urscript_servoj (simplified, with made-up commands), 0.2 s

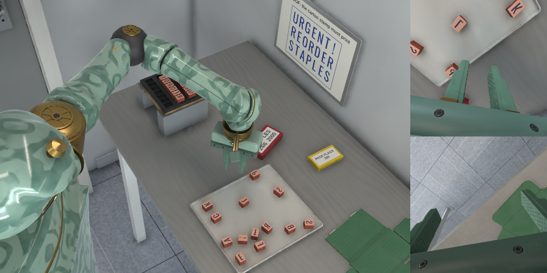R joints 122 48 -101 107 -110 112 -159, 467 -227 262, 0 0 -100, 0 100 0, 110. L joints 86 76 -86 111 114 -99 137, 426 394 97, -1 -1 -100, -95 32 0, 27. Torso joints 290. Base. Camera 365 -373 1066, -1 66 -75, 100 2 0
right: servoj([2.1319, 0.8445, -1.7568, 1.8746, -1.9267, 1.9597, -2.7723])
right: rq_move(0)
left: servoj([1.4943, 1.3300, -1.5055, 1.9459, 1.9958, -1.7259, 2.3908])
left: rq_move(193)
set_torso([0.290])
set_base([0.000, 0.000, 0.0000])

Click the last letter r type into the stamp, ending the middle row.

right: servoj([2.1335, 0.8452, -1.7558, 1.8750, -1.9255, 1.9610, -2.7729])
left: servoj([1.5302, 1.1303, -1.5549, 1.8723, 1.9679, -1.7169, 2.3415])
set_base([0.000, 0.000, -0.0002])
